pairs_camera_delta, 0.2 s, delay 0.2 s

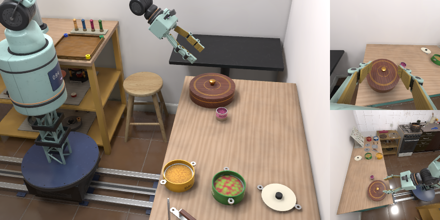R 144 -271 1634, 75 65 12, -40 59 -70, 100. Camera 1050, -4 -78 -63

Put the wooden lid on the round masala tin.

done
